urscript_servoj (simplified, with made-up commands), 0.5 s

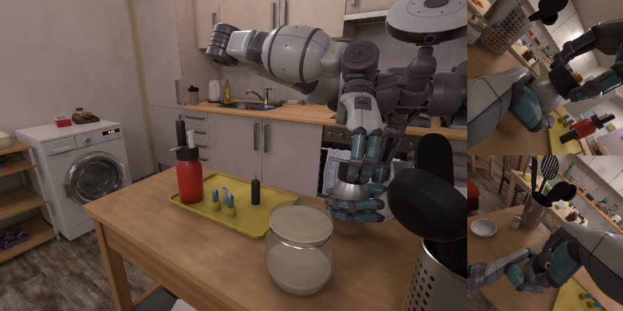R joints -11 119 57 142 73 -72 82, 550 -190 172, 0 -2 -100, 100 0 0, 60, tips 21 16 153, 30 94 155, 5 97 154. L joints 63 25 -61 129 2 -38 125, 548 -235 82, -2 -100 -8, -100 2 1, 43, tips 22 -22 152, 30 -89 154, 6 -82 153. Torso joints 380. Base. Camera 1152 -271 409, -88 -33 -34, -34 94 -3
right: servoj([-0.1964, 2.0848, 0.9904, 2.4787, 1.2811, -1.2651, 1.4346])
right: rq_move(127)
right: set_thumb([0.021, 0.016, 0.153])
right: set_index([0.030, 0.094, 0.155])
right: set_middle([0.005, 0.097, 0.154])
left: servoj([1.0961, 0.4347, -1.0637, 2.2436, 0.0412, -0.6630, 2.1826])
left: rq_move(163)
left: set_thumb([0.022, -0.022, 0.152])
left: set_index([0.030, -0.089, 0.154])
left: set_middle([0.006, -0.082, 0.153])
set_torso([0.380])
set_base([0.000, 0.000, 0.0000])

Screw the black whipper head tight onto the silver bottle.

right: servoj([-0.1930, 2.0777, 0.9890, 2.4793, 1.2821, -1.2502, 1.3932])
right: rq_move(123)
right: set_thumb([0.021, 0.015, 0.154])
right: set_index([0.030, 0.095, 0.154])
right: set_middle([0.005, 0.099, 0.155])
left: servoj([1.0856, 0.4329, -1.0613, 2.2365, 0.0276, -0.6467, 2.1821])
left: rq_move(195)
left: set_thumb([0.019, -0.036, 0.150])
left: set_index([0.030, -0.079, 0.152])
set_base([0.000, 0.000, 0.0004])
